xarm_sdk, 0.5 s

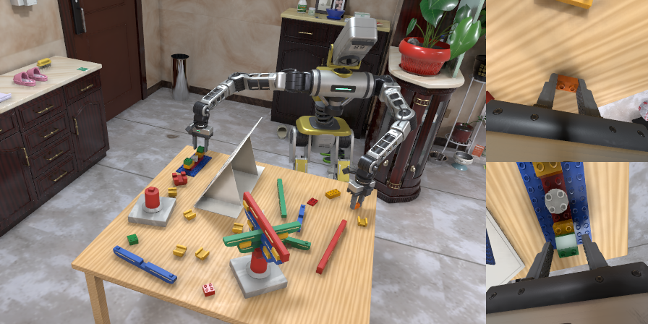R 158 -662 63, 0 0 -100, -42 -91 0, 48. L 521 21 19, 0 0 -100, -47 89 0, 31. Base. Camera 1804 -601 1011, -85 8 -52, 5 100 7
right.set_servo_cartesian([157.7, -662.2, 63.4, -179.9, 0.0, -24.6])
right.set_gripper_position(369)
left.set_servo_cartesian([520.6, 21.2, 18.5, 179.9, 0.3, -152.3])
left.set_gripper_position(240)
base.move(0.0, 0.0, 0.0)

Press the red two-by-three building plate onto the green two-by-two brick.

right.set_servo_cartesian([206.0, -634.6, 138.1, -179.8, -0.2, -11.3])
left.set_servo_cartesian([516.8, 32.2, 90.8, 180.2, 0.1, -163.8])
left.set_gripper_position(161)
base.move(-0.1, 0.1, 0.0)
